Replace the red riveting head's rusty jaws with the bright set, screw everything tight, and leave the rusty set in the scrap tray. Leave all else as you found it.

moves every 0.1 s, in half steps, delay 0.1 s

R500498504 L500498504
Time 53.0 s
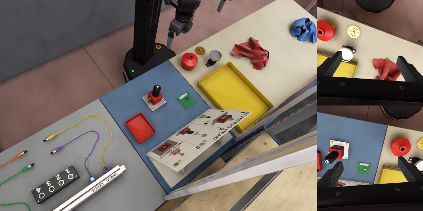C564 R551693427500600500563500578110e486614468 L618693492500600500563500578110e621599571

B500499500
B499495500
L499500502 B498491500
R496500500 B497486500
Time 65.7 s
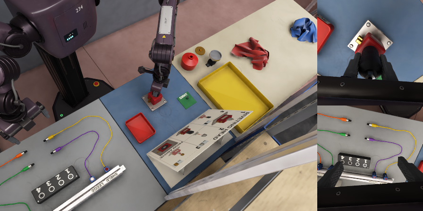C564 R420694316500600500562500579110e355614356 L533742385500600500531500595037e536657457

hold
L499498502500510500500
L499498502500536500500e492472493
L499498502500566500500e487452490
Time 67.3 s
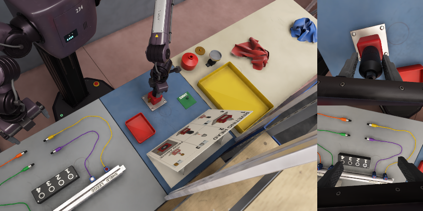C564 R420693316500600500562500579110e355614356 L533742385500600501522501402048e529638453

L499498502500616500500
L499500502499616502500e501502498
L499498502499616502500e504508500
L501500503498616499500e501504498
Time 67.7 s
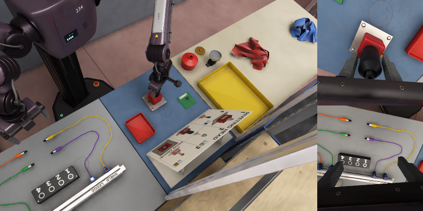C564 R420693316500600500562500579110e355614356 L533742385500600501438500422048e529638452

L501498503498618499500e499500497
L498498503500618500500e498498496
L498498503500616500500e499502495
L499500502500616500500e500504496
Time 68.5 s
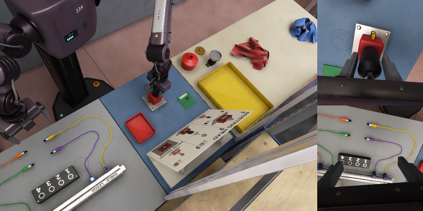C564 R420694316500600500562500579110e355614356 L533742385500600500438500579048e529638453

L499498502500618500500
L500498504501610498500
L498500503500590500500e471466478
L497500501500568500500e445442463
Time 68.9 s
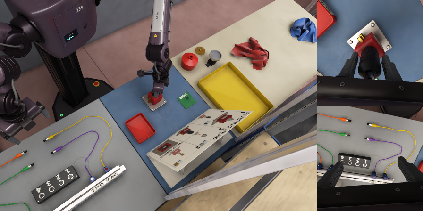C564 R420694316500600500562500579110e355614356 L533742385500600500518500598048e527635452

L501496503500536500500e451452469
L501496505500510500500
hold
hold
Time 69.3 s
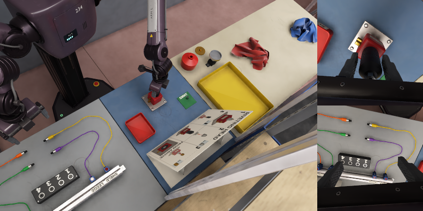C564 R420694316500600500562500579110e355614356 L533742385500600500541500591048e519626447

hold
hold
L497498501
hold
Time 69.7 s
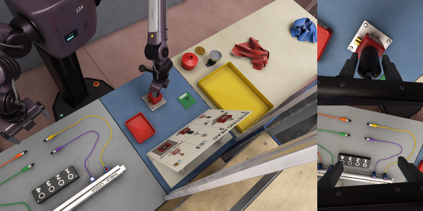C564 R420693316500600500562500579110e355614356 L533742385500600500541500591048e519626447

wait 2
L498498503500500500460
L498498503500500500460
L499498502500500500460
hold
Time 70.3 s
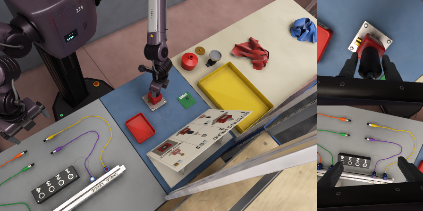C564 R420693316500600500562500579110e355614356 L533742385500600500541499591048e519626447

L500500504500500500461
hold
L499500502500496500500
L499500502500470500500
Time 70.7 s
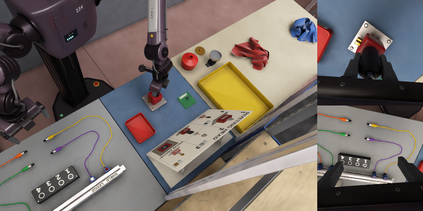C564 R420693316500600500562500579110e355614356 L533742385500600500541500591037e519626447

L499500502500440500500
L499500502500412500500e538542518
L499500502500392500500e556568528
L500498504500386500500e546564524
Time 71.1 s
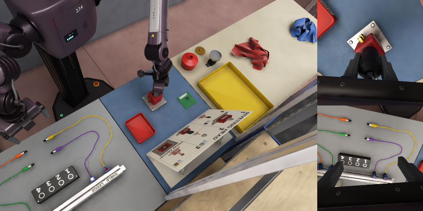C564 R420693316500600500562500579110e355614356 L533742385500600500499500600037e524631449

L500498504500384500500
L500498504500382500500
L500498504500382500500
L499498506500384500500
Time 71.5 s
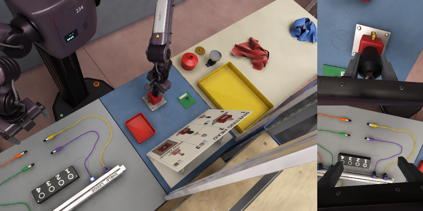C564 R420694316500600500562500579110e355614356 L533742385500600500422500562037e531641454

L497498505500384500500e506516501
L497498505500384500500
L497498505500384500500
L497498505500384500500e505518499
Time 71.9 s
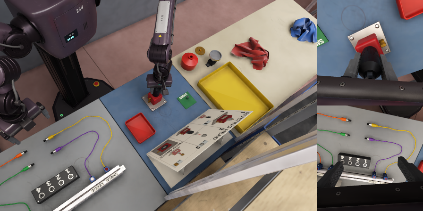C564 R420694316500600500562500579110e355614356 L533742385500600500402500478037e533646455

L497498505500382500500e500506496
L497498505500382500500e497496494
L495498504500384500500e499500495
L495498504500384500500e500506496
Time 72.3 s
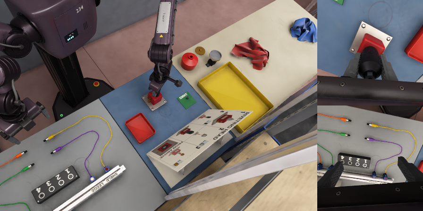C564 R420694316500600500562500579110e355614356 L533742385500600500457500410037e534648456

L495498504500384500500e497498494
L495498504500384500500e497498494
L495498504500384500500e497498494
L495498504500384500500
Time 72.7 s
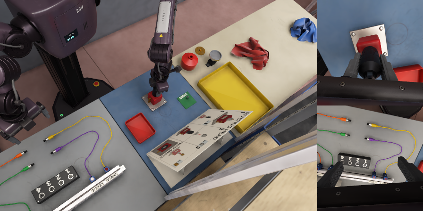C564 R420694316500600500562500579110e355614356 L533742385500600500544500410037e534648456

L496498502500384500500e498502492
L496498502500384500500e496496491
L496498502500384500500e496496491
L496498502500382500500e499500495
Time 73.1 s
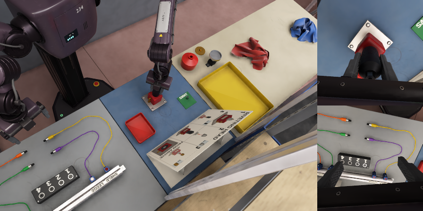C564 R420693316500600500562500579110e355614356 L533742385500600500598500478037e534648456

L497498501500384500500e498500492
L497498501500384500500
L499498502500386500500e504518498
L499500502500402500500
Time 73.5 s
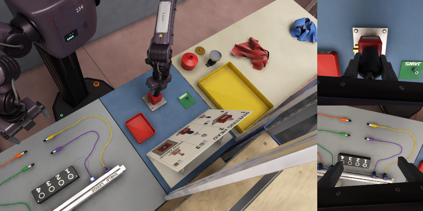C564 R420693316500600500562500579110e355614356 L533741385500600500578500563037e534649456

L499500502500426500500e511544502
L499500502500460500500e511548502
L498500503500486500500
hold
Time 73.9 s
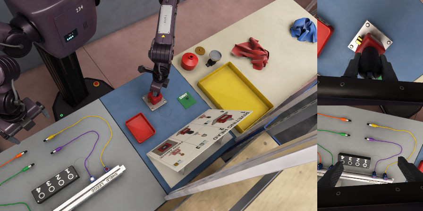C564 R420693316500600500562500579110e355614356 L533741385500600500533500594037e536656457

hold
L499500502500502500511
hold
L499500502500500500500
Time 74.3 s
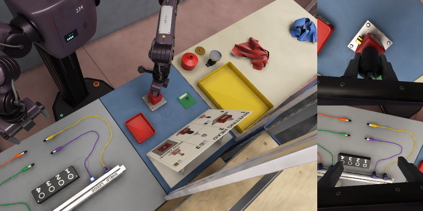C564 R420694316500600500562500579110e355614356 L533741385500600500532500595037e536657457

hold
hold
L500498504
L500498504500504500500
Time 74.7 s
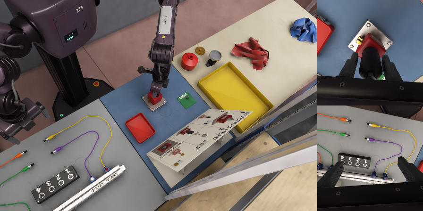C564 R420694316500600500562500579110e355614356 L533742385500600500532500595048e536657457

L500498504500530500500e492472493
L501498503500560500500e487452490
L499496502500586500500e485454489
L498498503499606502500
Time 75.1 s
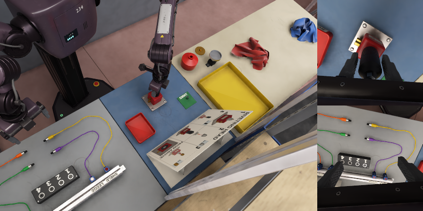C564 R420693316500600500562500579110e355614356 L533742385500600500553499585048e535651456

L500500504499614502500
L502500504500616500500
L501498503500618500500
L499498502500616500500
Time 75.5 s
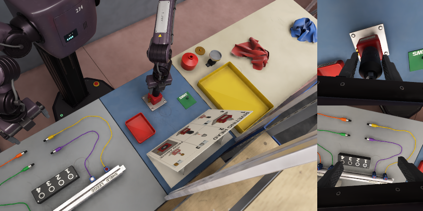C564 R420693316500600500562500579110e355614356 L533742385500600500599500516048e533646455

L499498502498616499500e485472489
L498498503500616500500
L498498503500618500500
L499500502500618500500
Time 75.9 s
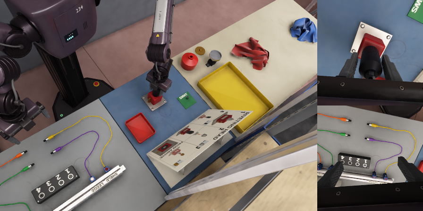C564 R420694316500600500562500579110e355614356 L533741385500600501574500433048e530640453

L501500503500616500500e496494495
L501498503499616502500e503506499
L501498503499616502500e502504501
L500498504500616500500e501504498
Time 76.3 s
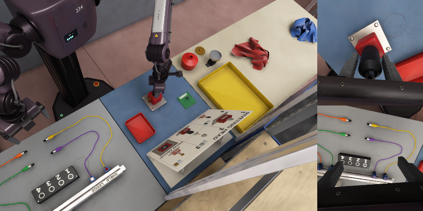C564 R420693316500600500562500579110e355614356 L533741385500600501493500400048e529638453

L498498503498616499500e499502497
L499500502500616500500e498498496
L501500503500616500500e500504496
L499498502500616500500e499500497
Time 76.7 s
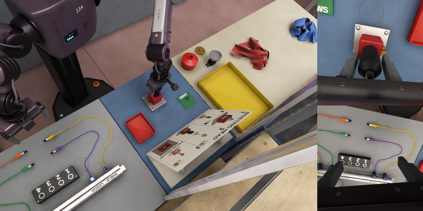C564 R420693316500600500562500579110e355614356 L533741385500600500418500443048e529638453

L500500504500618500500e498498496
L500498504499618502500e501504498
L499498502499616502500
L499500502500616500500e499500495
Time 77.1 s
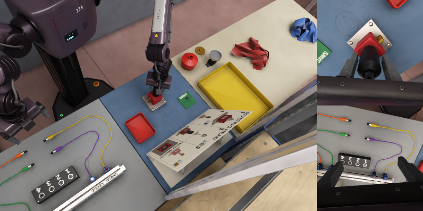C564 R420694316500600500562500579110e355614356 L533741385500600500404500529048e529638453

L498498503500618500500e504508498
L500498504500616500500
L501500503500616500500
L501498503500614500500
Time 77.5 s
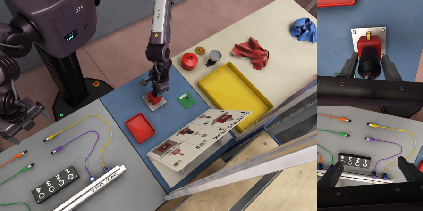C564 R420693316500600500562500579110e355614356 L533741385500600500463500593048e528637452

L498498503500594500500
L497500501500570500500e461458475
L501500503500540500500e456456472
L501496505500514500500
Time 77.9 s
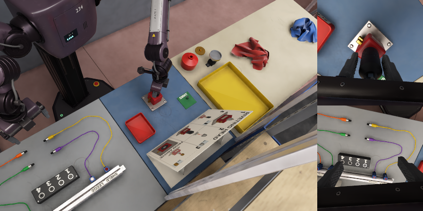C564 R420693316500600500562500579110e355614356 L533742385500600500534500594048e522629449

L500498504
hold
hold
hold
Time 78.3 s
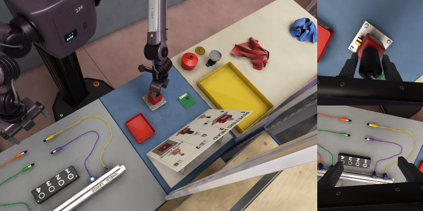C564 R420693316500600500562500579110e355614356 L533742385500600500540500592048e520627447

L499498502500500500460
L499498502500500500460
L498498503500500500460
L500500504
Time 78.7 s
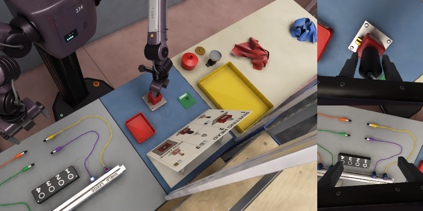C564 R420694316500600500562500579110e355614356 L533741385500600501540499592048e520627447

hold
L501500503498500499464
L501498503500500500500
hold
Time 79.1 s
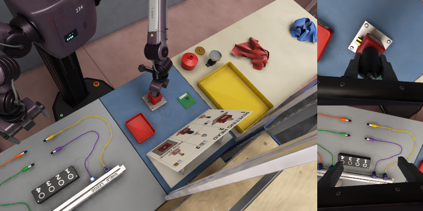C564 R420693316500600500562500579110e355614356 L533741385500600500540500592036e520627448

L501498503500490500500
L501498503500462500500
L499498502500432500500
L499500502500406500500e537544517
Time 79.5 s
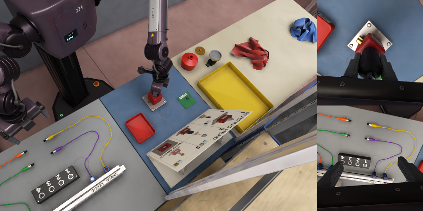C564 R420694316500600500562500579110e355614356 L533741385500600500520500598036e521628448

L499500502500390500500e552568526
L500498504500384500500e544566521
L500498504500384500500
L500498504500384500500
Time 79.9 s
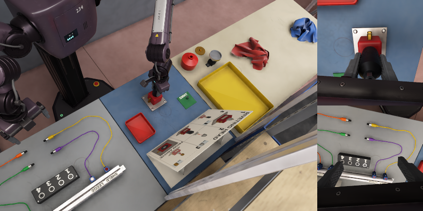C564 R420694316500600500562500579110e355614356 L533741385500600500441500581036e530639453

L500498504500382500500
L499498506500382500500e508520502
L499498506500384500500
L497498505500384500500
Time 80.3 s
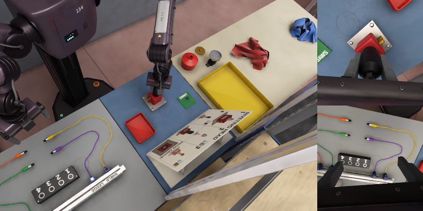C564 R420694316500600500562500579110e355614356 L533741385500600500400500504036e533645455

L497498505500384500500e505518499
L496498507500384500500e499500495
L496498507500384500500e497496494
L494498506500384500500e499502495
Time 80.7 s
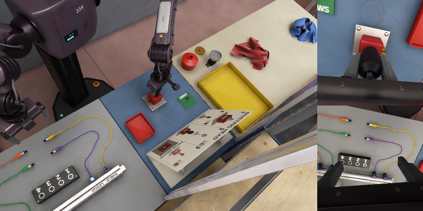C564 R420694316500600500562500579110e355614356 L533741385500600500435500424036e534648456

L494498506500384500500e500506496
L495498504500384500500e497498494
L495498504500384500500e498500492
L495498504500384500500e498500492
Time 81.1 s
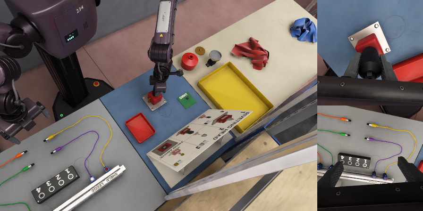C564 R420694316500600500562500579110e355614356 L534741385500600500519500402036e534648456

L494498503500384500500e498502492
L495498501500384500500e496498491
L495498501500384500500
L495498501500384500500e498502492
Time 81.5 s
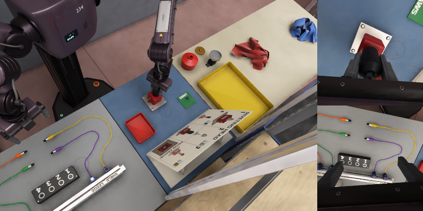C564 R420693316500600500562500579110e355614356 L533741385500600500588500453036e534648456

L496498502500384500500e496498491
L497498501500384500500e496496491
L497498501500382500500e500504493
L497498501500382500500
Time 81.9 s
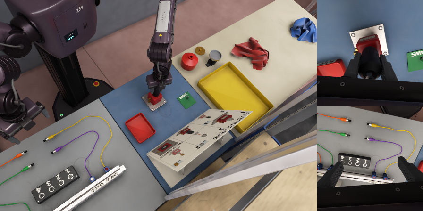C564 R420693316500600500562500579110e355614356 L533741385500600500592500540036e534648456

L499496502500390500500
L499492502500410500500
L499488502500436500500e507536500
L498490503500470500500e506530501
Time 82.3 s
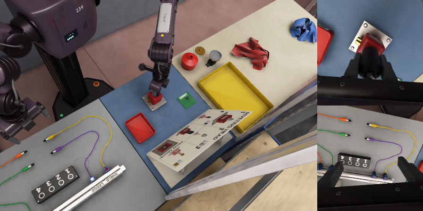C564 R420694316500600500562500579110e355614356 L533740385500600500539500592036e535652456

L500496504500492500500e501510498
Le499502497
hold
hold
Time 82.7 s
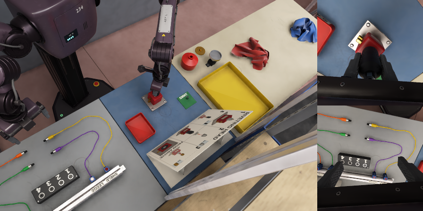C564 R420694316500600500562500579110e355614356 L533740385500600500531500595036e536656457

L501482503500502500500e497484498
L501464503500508500500e490458497
L499440502500532500500e482432499
L495422501500558500500e472414500
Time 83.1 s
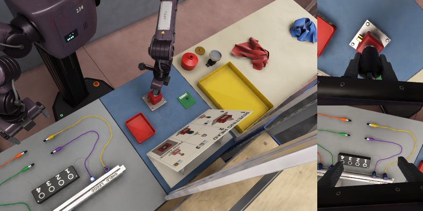C564 R420693316500600500562500579110e355614356 L533735385500600501537499593036e535652457

L484420500500580500500e462406498
L470434499500594500500e463424497
L445458496500600500500e469452489
L421482489500602500500e474470480
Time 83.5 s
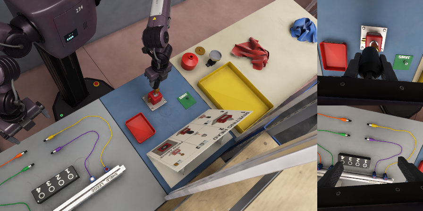C564 R420694316500600500562500579110e355614356 L528719384500600500585500552036e528633457

L410500487500602500500e476478470
L409514486500602500500e476486465
L416538488499602502500e485506459
L431558492501602503500
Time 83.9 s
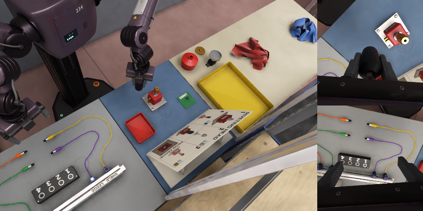C564 R420694316500600500562500579110e355614356 L508722381501600500597499475036e523628452

L455576497499602502500
L478588499498602499500
L492586502500602500500e486520460
L498576503500600500500e484514463
